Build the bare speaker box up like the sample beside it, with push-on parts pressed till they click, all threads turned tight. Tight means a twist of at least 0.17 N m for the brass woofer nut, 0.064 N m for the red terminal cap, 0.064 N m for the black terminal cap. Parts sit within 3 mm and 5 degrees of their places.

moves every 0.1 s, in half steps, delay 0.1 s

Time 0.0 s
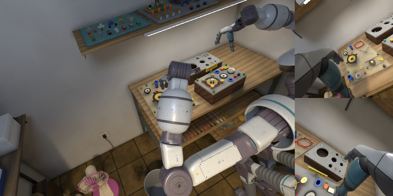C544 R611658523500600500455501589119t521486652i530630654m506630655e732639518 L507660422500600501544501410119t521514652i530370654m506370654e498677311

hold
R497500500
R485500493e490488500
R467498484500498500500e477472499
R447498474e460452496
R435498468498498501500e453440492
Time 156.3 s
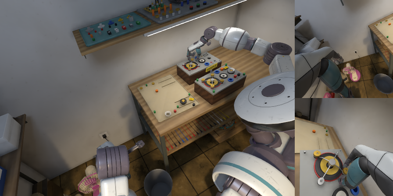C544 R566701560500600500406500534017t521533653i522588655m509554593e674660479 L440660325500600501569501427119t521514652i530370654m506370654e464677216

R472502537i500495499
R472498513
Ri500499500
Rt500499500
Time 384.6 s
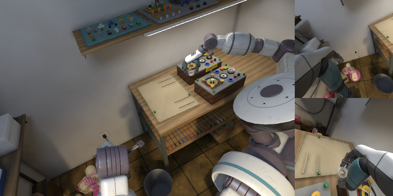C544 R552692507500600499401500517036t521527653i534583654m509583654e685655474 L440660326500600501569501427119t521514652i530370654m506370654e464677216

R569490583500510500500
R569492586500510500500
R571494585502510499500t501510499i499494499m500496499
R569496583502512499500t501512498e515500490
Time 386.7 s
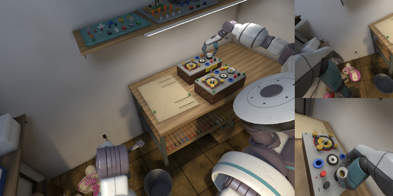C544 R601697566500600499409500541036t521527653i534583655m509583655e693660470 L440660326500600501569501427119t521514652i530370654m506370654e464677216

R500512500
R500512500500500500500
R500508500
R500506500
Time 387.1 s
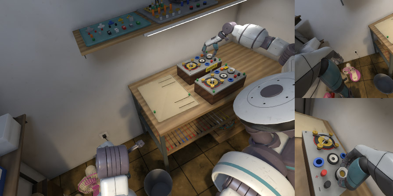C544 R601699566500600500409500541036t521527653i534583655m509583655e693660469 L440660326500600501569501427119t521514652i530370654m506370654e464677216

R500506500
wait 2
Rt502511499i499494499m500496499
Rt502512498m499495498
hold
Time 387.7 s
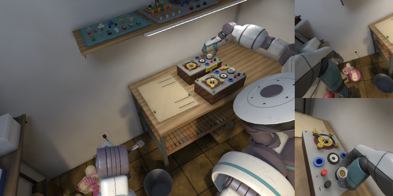C544 R601700566500600500409500541036t521527653i534583655m509583655e693660469 L440660326500600501569501427119t521514652i530370654m506370654e464677216

Rt501509499i499495499m500496499
Rt500503500i500498500m501499500
Rt500499500i500501500m501501500
R500504500
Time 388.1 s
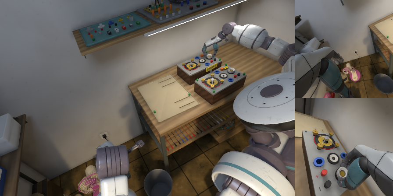C544 R601700566500600500409500541036t522527654i534583655m509583655e693660469 L440660325500600501569501427119t521514652i530370654m506370654e464677216

Rt500499500i500501500m500501500
Rt500499500i500501500m500501500
Rt500497500i500503500m500504500
Rt500493500i500509500m500510500
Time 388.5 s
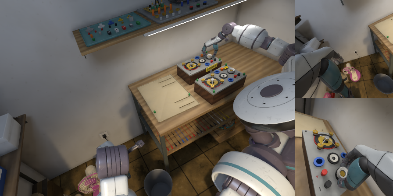C544 R601701566500600500409500541040t522525654i534585655m509585655e693661469 L440660326500600501569501427119t521514652i530370654m506370654e464677216

Rt500495500
Rt500498500i499506500m500506500
Rt500502500m500501500
hold
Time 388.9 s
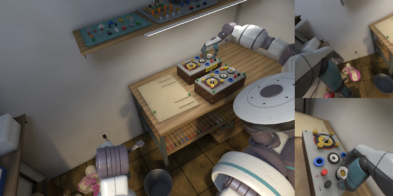C544 R601701566500600500409500541053t521521654i534594655m509594655e693661469 L440660326500600501569501427119t521514652i530370654m506370654e464677216

R500498500
R500492500e500492500
R503484500e500490503
R503478500e500492503
R504482499e498496501
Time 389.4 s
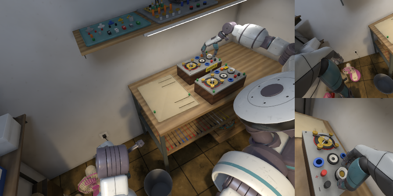C544 R601699566499600500409499541051t522522654i533594655m509594655e693659469 L440660326499600501569501427119t521514652i530370654m506370654e465677216

hold
R502496499
Rt500503500i500497500m500498500
R500500500t500506500i500494500m500495500
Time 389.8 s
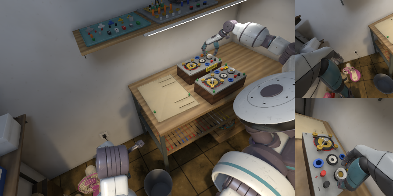C544 R601696566500600500409500541051t522522654i533594655m509594655e693659469 L440660326500600501569501427119t521514652i530370654m506370654e464677216

Rt500509500i500490500m500491500
Rt500511500i500489500m500489500
Rt500512500i500489500m500489500
Rt500510500m500493500
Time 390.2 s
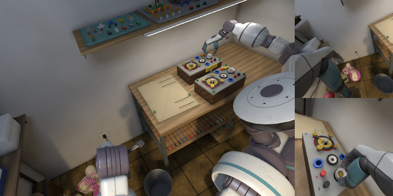C544 R601696566500600500409500541030t522532654i534583655m509584655e693659469 L440660326500600501569501427119t521514652i530370654m506370654e464677216

Rt500504500i500494500m500495500
Rt500500499i500498499m500499499
Rt500507498i500494499m499495499
Rt500502500i500499500m500498500
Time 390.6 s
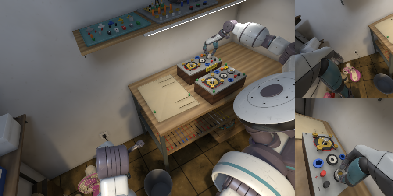C544 R601696566500600500409500541018t522539653i533576655m509578654e693659469 L440660326500600501569501427119t521514652i530370654m506370654e464677216

Rt500505499i500497500m500498500
Rt501513496i499494498m500494498
Rt500499500i500501500m500500501
R500508500
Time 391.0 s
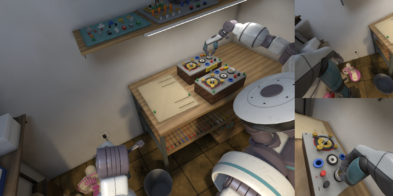C544 R601696566500600500409500541003t522548651i533571654m509573653e693659469 L440660326500600501569501427119t521514652i530370654m506370654e464677216

R501514502m500503501
R500516500t499495501
R498520501499500498500i500503500m500502500
R503524505t499495502i501503501
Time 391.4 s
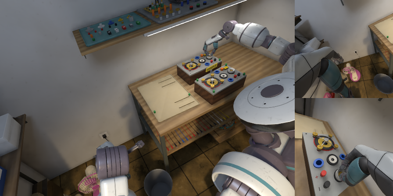C544 R601697565499600500409499541009t522544652i533573654m509574654e693659469 L440660325500600501569501427119t521514652i530370654m506370654e464677216

R509528509i501504501
R509534509t500494502m500502501
R506542508t499493502i501504502
R504550509t499491502i500504501m500501501
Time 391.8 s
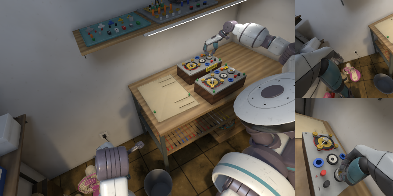C544 R601697566499600500409499541009t522545652i534574654m509575654e693659470 L440660325500600501569501427119t521514652i530370654m506370654e464677216

R507556513
R508558511t498490502i500505501
Rt498489503
hold
R500512510498500501500t498487503i501505502m500502501
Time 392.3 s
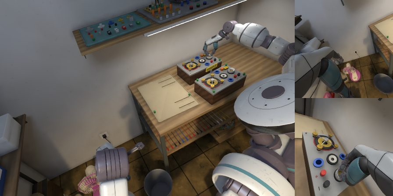C544 R601697566499600500409499541010t522544652i533574654m509575654e692659470 L440661324500600501569501427119t521514652i530370654m506370654e465677216

Rt497486503i501506502
Rt497487502i500503501
R506510501502500499500t499499500i500498499
Rt499500499i500496499
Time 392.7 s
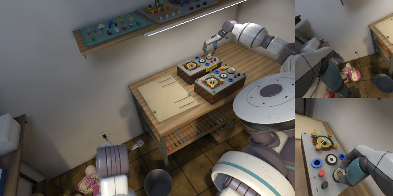C544 R601697567499600499409499541022t522535655i534580656m509575654e692659470 L440661326500600500569501427119t521514652i530370654m506370654e464677216

Rt499501499i500497499
R501508502t499502499
R501506502t499503499 L500502503
R501504502t500502499i500499500
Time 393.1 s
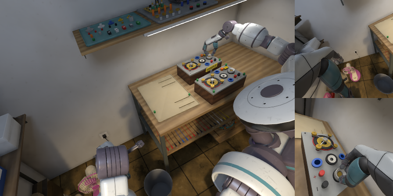C544 R601697567499600500409499541020t521535654i534576655m509576654e692659470 L440660325500600501569501427119t521514652i530370654m506370654e464677216

R501496502t501503499
R501484502t502510498i499495499m500497499
R501470502t502518495i498491497m500492496
R500458500t503523493i498489496m499489495
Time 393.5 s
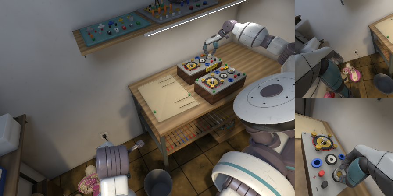C544 R601696567499600500409499541015t521540653i534575655m509576655e692659470 L440661326500600501569501427119t521514652i530370654m506370654e464677216

R493458493500496500500t502514495i499494497m499494497
R480464485500488500500t500495501i500505501m500505501
R464476474499480498500t499481504i501513502m501514503
R452484463499472498500t499477505i501514503m501515504e475490510
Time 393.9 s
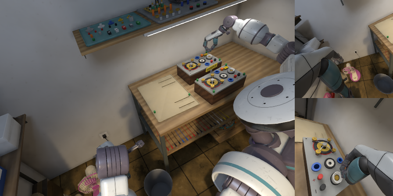C544 R600688566499600500407499537000t523555648i533569652m508569651e690658471 L440661326500600501569501427119t521514652i530370654m506370654e464677216

R444492456500466500500e474486511
R440496454500464500500
R441500456499464498500
R441504456497464500500
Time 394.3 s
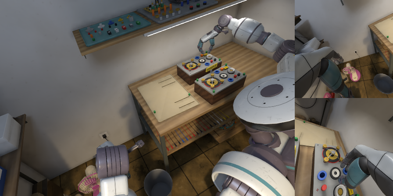C544 R588685557499600500401499515030t522533653i534583655m509583655e685655474 L440661326500600500569501427119t521514652i530370654m506370654e464677216

R441504456498464501500
R441506456500464500500
R441508456499464498500e460494516
R440508454499464498500e457492516
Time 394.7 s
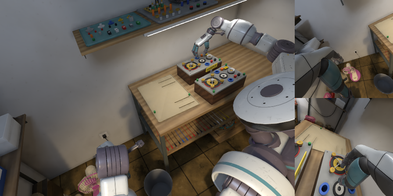C544 R576686548500600500401500488031t522532653i534583655m509583655e677656477 L440661326500600500569501427119t521514652i530370654m506370654e464677216

R440508454498464501500
R441512456498464501500
R443516458500466500500
R444520456499466498500
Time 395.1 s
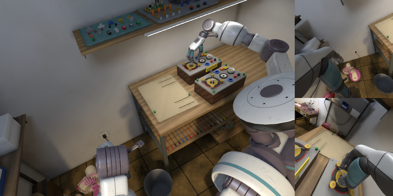C544 R563688538500600499407500462031t522532653i534583655m509583655e668655480 L440661326500600501569501427119t521514652i530370654m506370654e464677216

R456524465499474498500e459500512
R473532480500484500500
R491526491
R499514498498498501500
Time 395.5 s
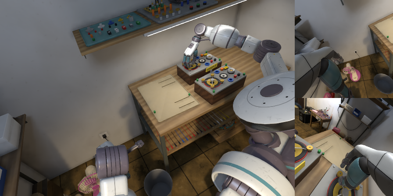C544 R554693531501600500416501445031t522532653i534583655m509583655e660656483 L439661326500600501569501427119t521514652i530370654m506370654e465677216

hold
hold
hold
hold
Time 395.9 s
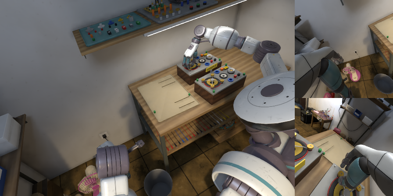C544 R554695530501600499417500445031t522532653i534583655m509583655e660657483 L440661326500600501569501427119t521514652i530370654m506370654e465677216

R500504500
R500512500502500499500
R500520500
R500524500 L500500500
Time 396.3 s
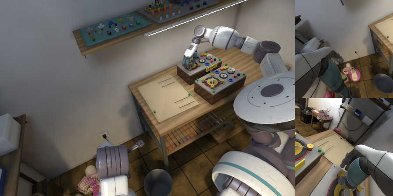C544 R554696530501600499417500445031t522532653i534583655m509583655e660657483 L440661326500600501569501427119t521514652i530370654m506370654e465677216

R500520500
R500514500
hold
hold
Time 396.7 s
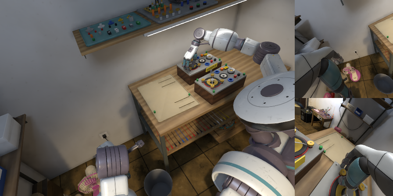C544 R554700530501600500417501445031t522532653i534583655m509583655e661659483 L440661326500600501569501427119t521514652i530370654m506370654e465677216

Rt500503500i500496500m500498500
Rt500506500i500493500m500494500
Rt500506500
Rt500505500i500493500m500494500
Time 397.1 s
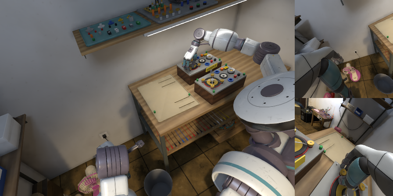C544 R554700530501600500417501445026t522534653i534580655m509582655e661659483 L440661326500600501569501427119t521514652i530370654m506370654e465677216

Rt500505500i500493500m500494500
Rt500505500i500498499m500494500
Rt500505500m500499500
Rt500505498i499493498m500497498
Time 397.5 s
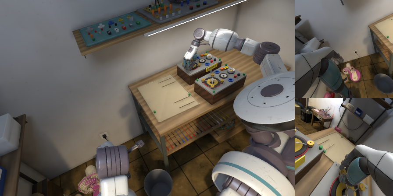C544 R554700530501600500417501445015t522539654i534574656m509575655e661659483 L440661326500600501569501427119t521514652i530370654m506370654e465677216

Rt501515495i498488497m499492496
R500502500t502521492i497484495m499488494
R500502500500506500500t502523492i497485495m499487495
R501500502501540502500t503524491i497485495m499488495e545494487
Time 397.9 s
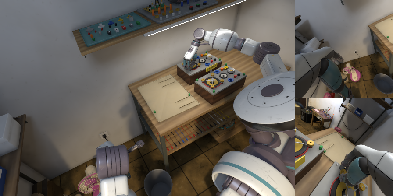C544 R554700530501600500417501445012t522541653i534573655m509574654e661659483 L440661326500600501569501427119t521514652i530370654m506370654e465677216

R503500500501576502500
R502500499501588502500
R502500499501586502500
R500500500501582502500e555490478
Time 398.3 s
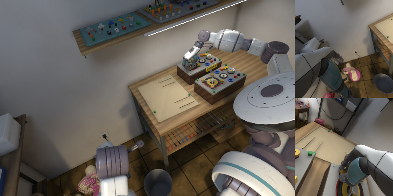C544 R554700530501600499401501485011t521542653i534572655m508574655e673658479 L440661325500600501569501427119t521514652i530370654m506370654e465677216

R500500500503580500500
R500500500503572500500
R500500500501546502500
hold
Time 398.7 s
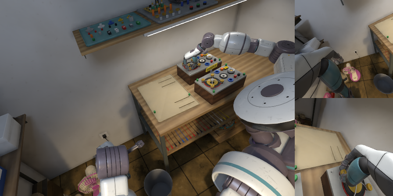C544 R554700530501600500409501541011t519542653i534572655m508574655e681657476 L440661325500600501569501427119t521514652i530370654m506370654e465677216

hold
Rt507525491i497487495m500488494
Rt506519494i498490496m500491495
Rt502506499i499497499m500497499
Rt500499500i500501500m499500500
Rm499500500
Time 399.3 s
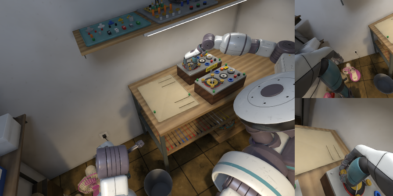C544 R554700530500600500412500547013t519540653i535572655m509575655e682657475 L440661326500600501569501427119t521514652i530370654m506370654e465677216

Rt500499500i500501500m500501500
hold
Rt500498500i499503500m500503500
Rt501493499i500508499m500507499
Rt502491500i500513499m500509500
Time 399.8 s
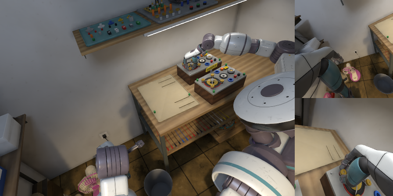C544 R554700530500600500412501547018t518538653i534575655m509578655e682657475 L440661326500600501569501427119t521514652i530370654m506370654e465677216

Rt502494501i499512499m500505500
Rt502499501i499505500
Ri499499500
R500500500500496500500t501501500
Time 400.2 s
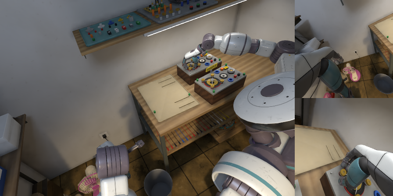C544 R554700530501600500412501548033t520532654i534587654m509584655e682657475 L440661326500600501569501427119t521514652i530370654m506370654e465677216

R500500500500470500500i500498500
R501502502500440500500e484498509
R501502502500426500500
R500500503500420500500
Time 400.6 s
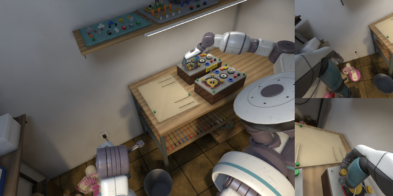C544 R554701530501600500402501521031t521532653i534584654m509584655e680657476 L440661326500600501569501427119t521514652i530370654m506370654e465677216

R500500503499418498500
R498500501497410500500
R498500501497410500500e414502527
R497500502499442498500
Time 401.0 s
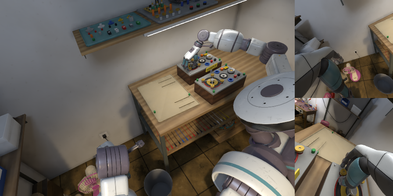C544 R554700530500600500408500460031t521532653i534584654m509584655e669659480 L440661326499600501569501427119t521514652i530370654m506370654e465677216

R498500501499478498500
hold
Rt500502500i500499500m500498500
R500500500t500506500i500496500m500495500
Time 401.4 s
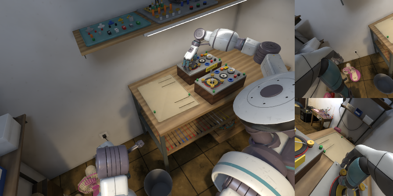C544 R554700530500600500417500445031t521532653i534584654m509584655e661658483 L440661326500600501569501427119t521514652i530370654m506370654e464677216

Rm501495500
Rt500505500i500496500m501495500
Rt500505500i500496500m500495500
Rt500505500i500496500m500494500
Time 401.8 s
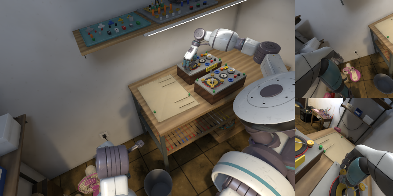C544 R554700530500600500417500445020t521538653i534580654m509578655e661658483 L440661326500600501569501427119t521514652i530370654m506370654e464677216

Rt500505500i500496500m500494500
Rt500500499i500496500m500500499
Ri500498500
Rt501512497i499497499m499494497
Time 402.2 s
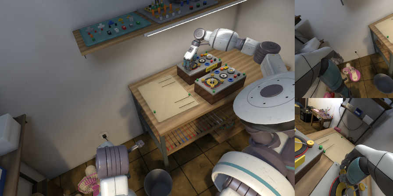C544 R554700530500600500417500445016t521540654i534576655m509576655e661658483 L440661326500600501569501427119t521514652i530370654m506370654e464677216

Rt502521494i499493497m499489496
Rt502521494
R500500500500506500500i499492497
R499500498502540499500
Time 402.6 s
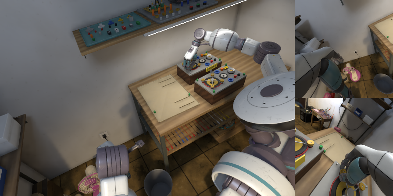C544 R554700531500600500416500445012t522542653i534575654m509574654e661658483 L440661326500600501569501427119t521514652i530370654m506370654e464677216

R500500497502576499500e573492478
R500498497501588502500i498493498
R500500497500584503500t505519494i498493498m500489496
R499500498501582502500t506522493i498492498m500487495
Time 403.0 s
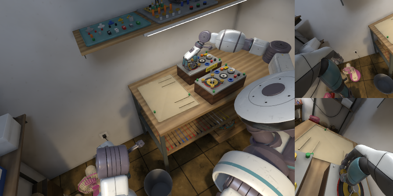C544 R554700530502600500400502493012t518543653i534574654m509575655e673657479 L440660325500600501569501427119t521514652i530370654m506370654e465677216

R497500500501578502500t508524492i498491497m499486494
R499500498502572503500t508526491i498490497m499485494e530488486 Le499500498
R500498500501546502500t509526491
Rt511526491
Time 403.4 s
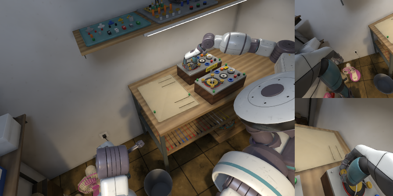C544 R554700530501600500410501544011t516543653i534573654m509576655e681656475 L440661325500600501569501427119t521514652i530370654m506370654e465677216

R500500503500504500500
hold
Rt513526491m498484493
Rt510520494i498494498m498488495
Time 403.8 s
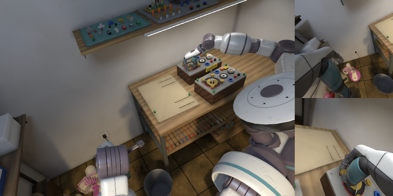C544 R554700530500600500412500547011t516543653i535573654m510576655e682655475 L440661326500600501569501427119t521514652i530370654m506370654e465677216

Rt503507498i499498499m500496498
Rt500499500i500501500m501500500
Rm501501500
Ri500501500m500501500
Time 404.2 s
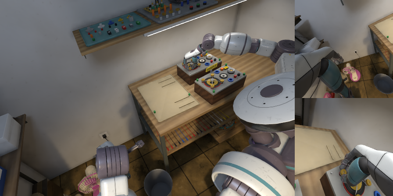C544 R554700530500600500412500547014t515541653i535574654m510577656e682655475 L440661326500600501569501427119t521514652i530370654m506370654e465677216

R500500500t501500500m500501500
Rt500498500i500502500m500503500
Rt502493500i499507500m500506500
Rt505490500i500511500m499507499
Rt505493500i499508500m499504499
